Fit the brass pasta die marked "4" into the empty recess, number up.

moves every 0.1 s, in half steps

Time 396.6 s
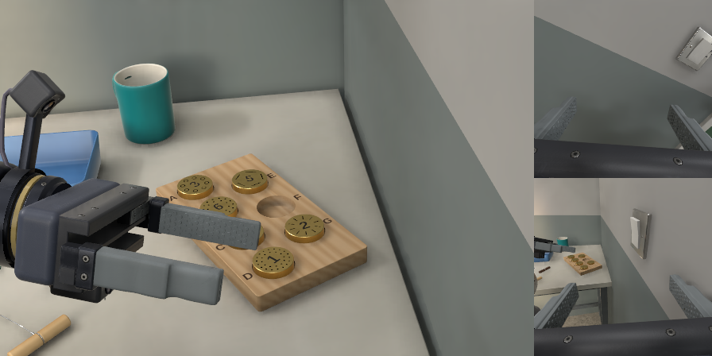C533 R524558265518515597598488484110e458507174 L491579348597512479485461409110e397532304

L500500500500500500489
L501502508499496504500
L501504520498490510478
L503510534496484517500
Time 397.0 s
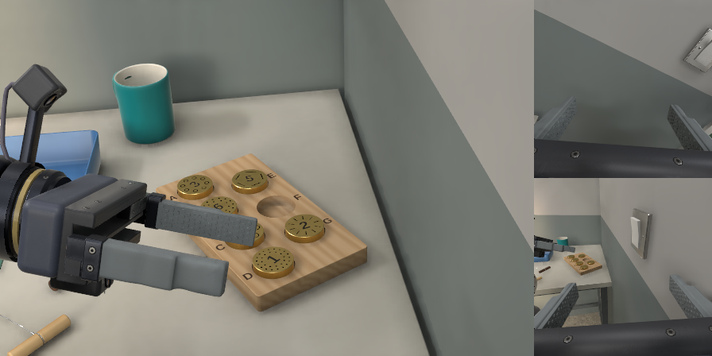C533 R523558265518515597598488484110e458507174 L491579351597517483491459409106e399530304

L503514546495480523468
L502516556496476527500
L501518559496474527482
L501520559496474527500
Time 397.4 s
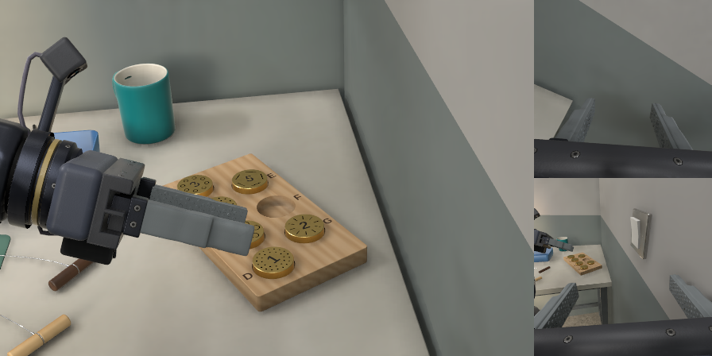C533 R524558265518515597598488484110e458507174 L492583361594533497512457411066e408521304

L499520563496474527490
L500522565496474527500e549464515
L500522565496474527500e549468519
L498524567498472527500
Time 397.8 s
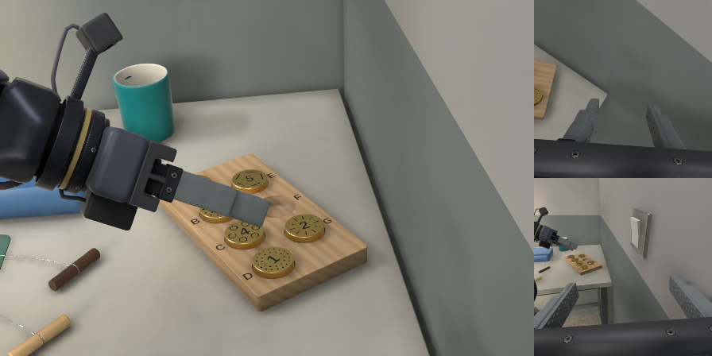C533 R523558265518515597598488484110e458507174 L491588377583553514540460418056e419513307

L496526569498472529500
L496528569498474527500
L496530569498474527500
L494534570498472527500
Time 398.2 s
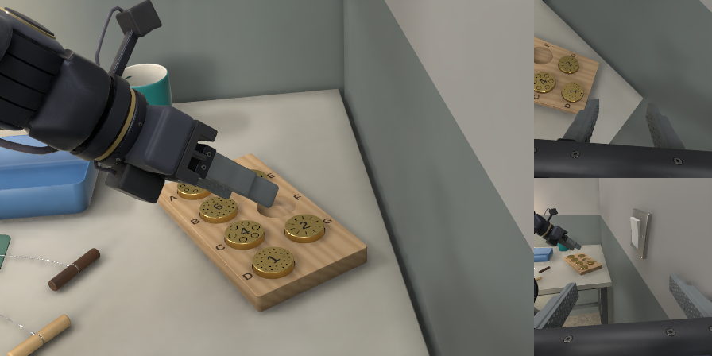C533 R524558265518515597598488484110e458507174 L491593390569567526560467427056e433507314

L493538574500472526500
L493540574500472526500
L493544574500472526500
L491550574500470524500
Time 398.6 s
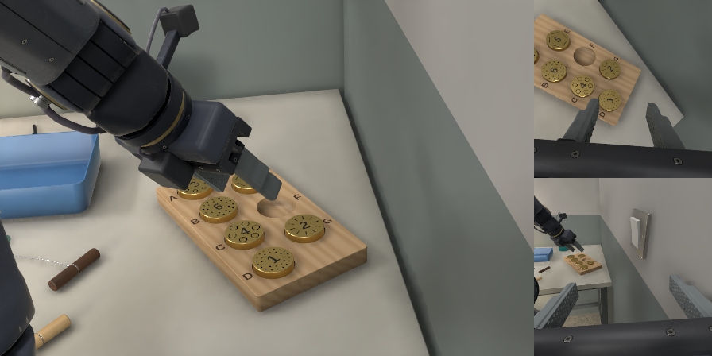C533 R524558265518515597598488484110e458507174 L489604408545580539580482443056e450504326

L493556574502470524500
L490560570501472522500
L491564564501474520500
L491558550502476516500
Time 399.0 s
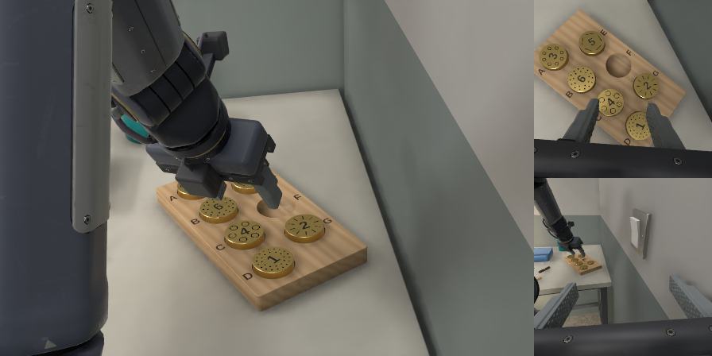C533 R524558265518515597598488484110e458507174 L488615421526585545591494459056e472508340

L493546533502482512500
L495528519501490508500
hold
hold
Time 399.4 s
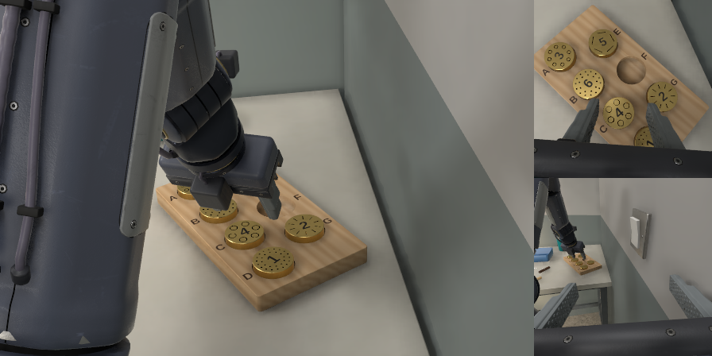C533 R524558265518515597598488484110e458507174 L487622426517586548594500467056e481513346

hold
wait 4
L498496498
hold
hold
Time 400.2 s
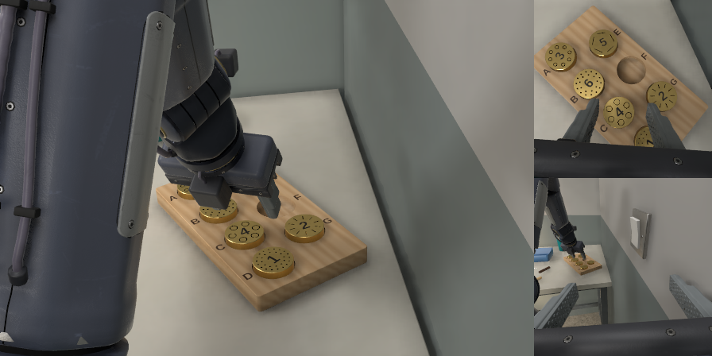C533 R524558265518515597598488484110e458507174 L487622426517586548594500467056e480513346

L500502500
L496518503
L495532505
L494534503
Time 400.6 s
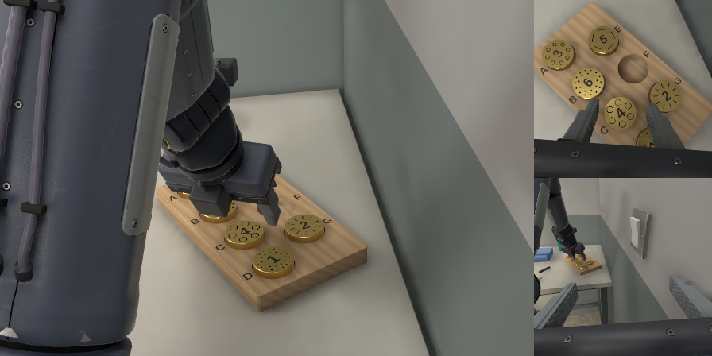C533 R524558265518515597598488484110e458507174 L486625427517586548594500467056e481515349

L496528501
L498518498
L500510498
hold
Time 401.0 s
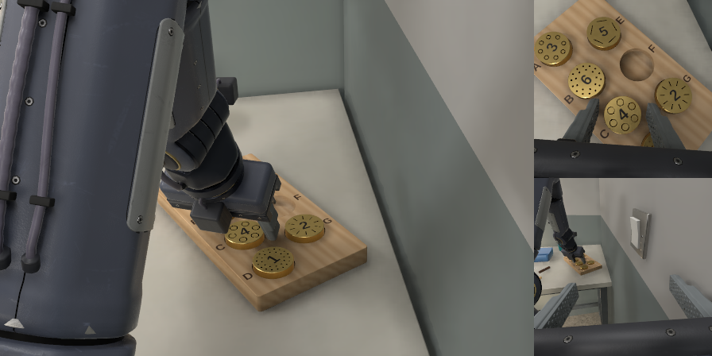C533 R524558265518515597598488484110e458507174 L486630427517586548594500467056e481517352

hold
hold
L498498498500500500460
L498498498500500500460
L500498498500500500460
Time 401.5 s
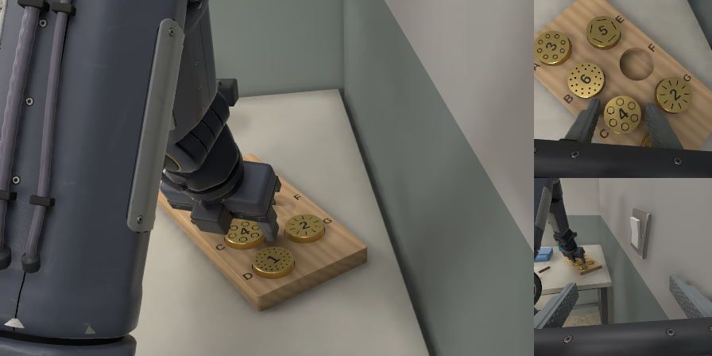C533 R524558265518515597598488484110e458507174 L486630427517586548594500467046e481517352

L500498498502500500460
L500498498502500500490
L498498498500500500490
L498498498500500500490
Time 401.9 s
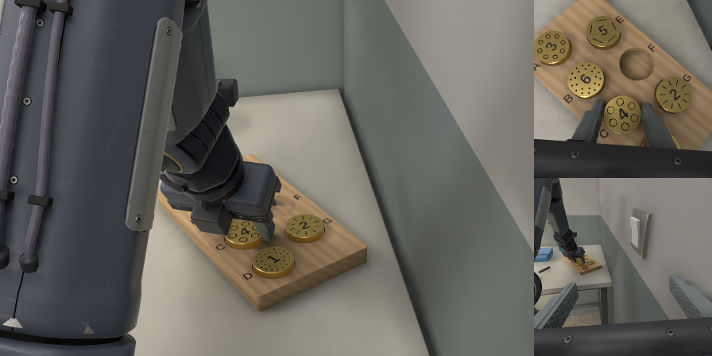C533 R524558265518515597598488484110e458507174 L486630427517586548594500467044e481517352

hold
hold
hold
hold
L500488500
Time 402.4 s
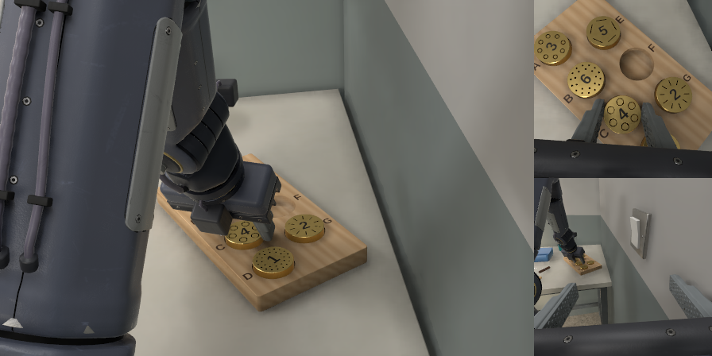C533 R524558265518515597598488484110e458507174 L486630427517586548594500467044e481517352

L500476500
L500466498
L500462498
L503470504
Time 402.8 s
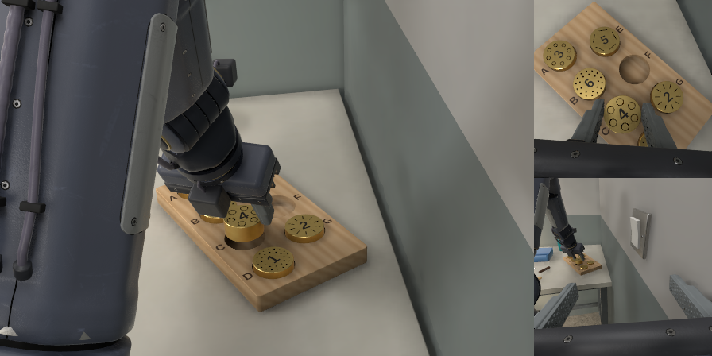C533 R524558265518515597598488484110e458507174 L486624427517586548594500467044e481514348

L508480515
L519488530
L527490544
L532496552
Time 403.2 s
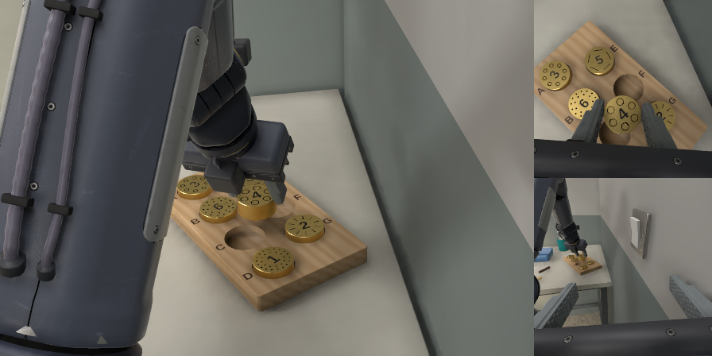C533 R524558265518515597598488484110e458507174 L490622433517586548594500467044e486516349

L530502550
L522514535
L511520521
L503514508
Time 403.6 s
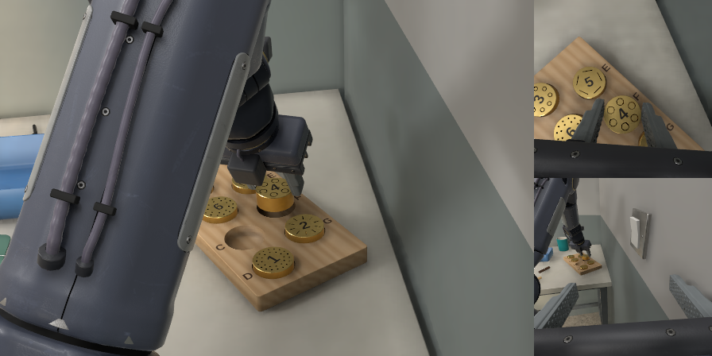C533 R524559265518515597598488484110e458507174 L495626442517586548594500467044e492523355

hold
hold
hold
L500498498
L500502498
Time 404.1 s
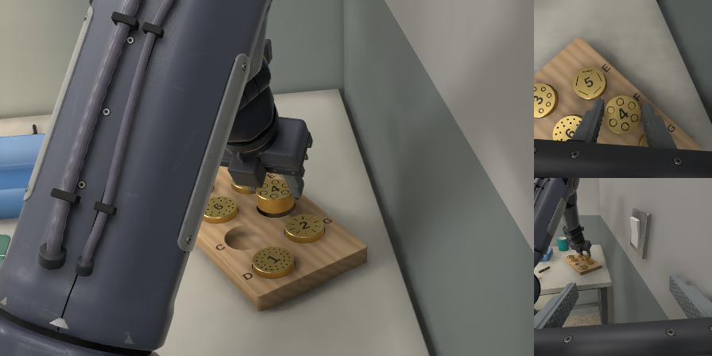C533 R524558265518515597598488484110e458507174 L495626442517586549594500467044e492523355

L500506498
L497508496
L497508496
L500510498
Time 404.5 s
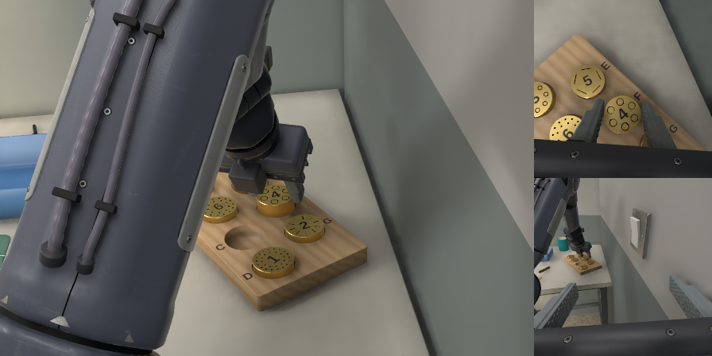C533 R524558265518515597598488484110e458507174 L495628442517586549594500467044e492524356

L500510498
L498506498
hold
hold
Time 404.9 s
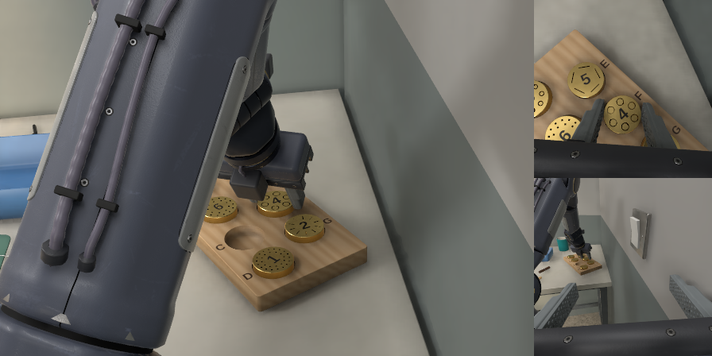C533 R524558265518515597598488484110e458507174 L495630442517586548594500467044e492525358

hold
L500500498500500500510
hold
hold
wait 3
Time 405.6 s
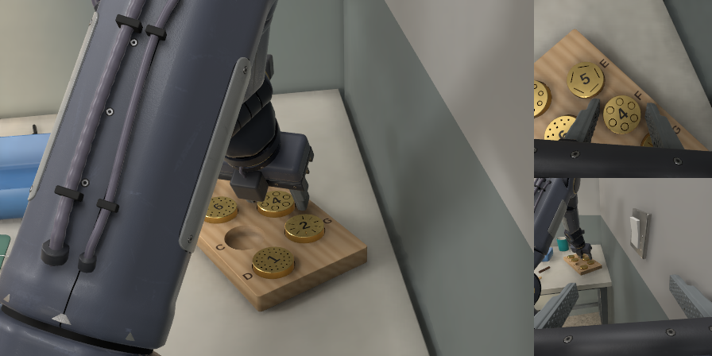C533 R524559265518515597598488484110e458507174 L495630442517586548594500467054e492525358

L498490498
L498474498
L497454494
L494432487
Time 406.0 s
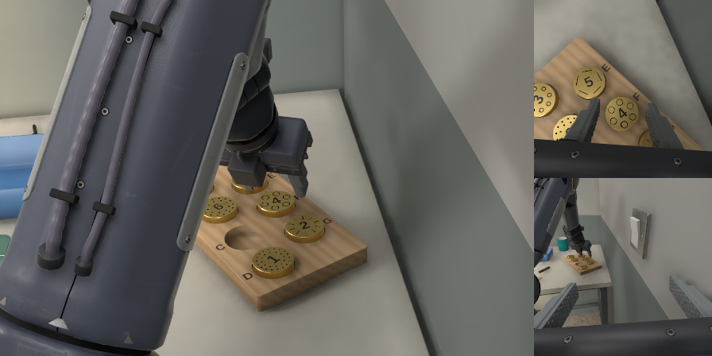C533 R524559265518515597598488484110e458507174 L495626441517586548594500467054e492523355

L492416477500500500531
L489404465
L486408462500500500540
L484422462500500500540
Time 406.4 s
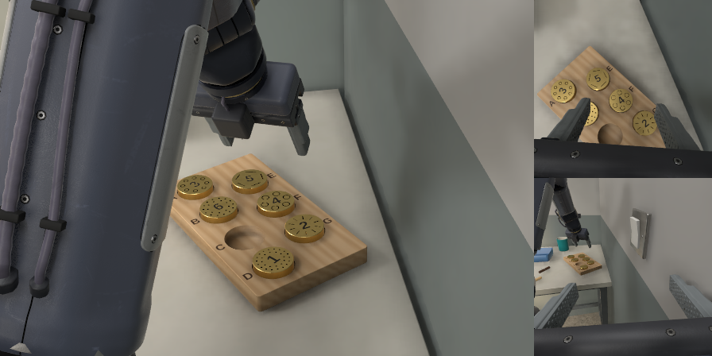C533 R524558265518515597598488484110e458507174 L493605434517586549594500467084e486512342

L488448472498500500533
L494476487
hold
hold
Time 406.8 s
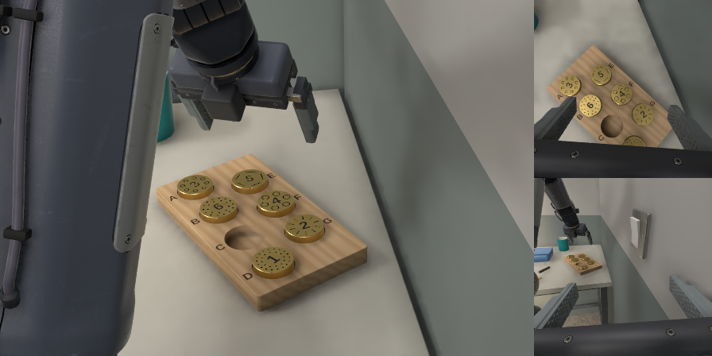C533 R524559265518515597598488484110e458507174 L492601432517586548594500467110e482509337

hold
hold
hold
hold
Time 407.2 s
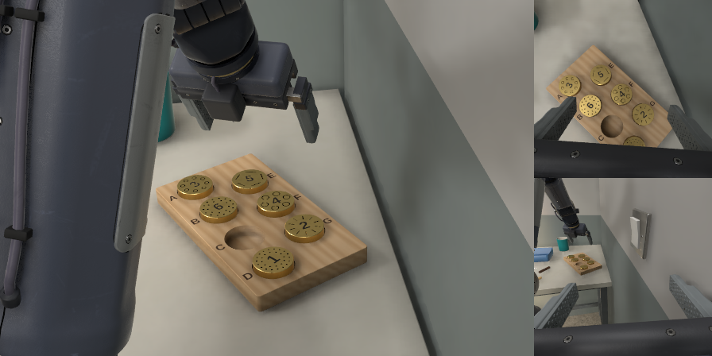C533 R524558265518515597598488484110e458507174 L492601432517586548594500467110e482509337

hold
hold
hold
hold
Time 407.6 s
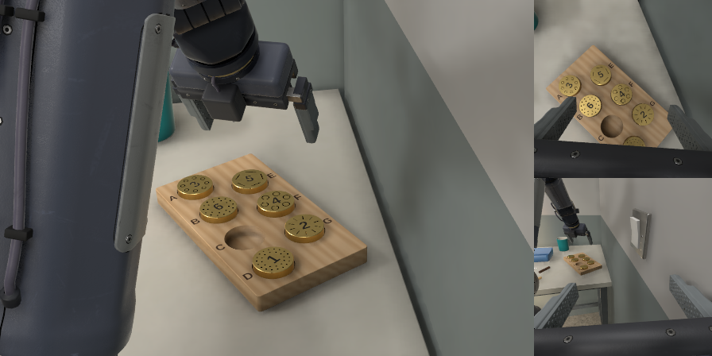C533 R524558265518515597598488484110e458507174 L492601432517586548594500467110e482509337

done
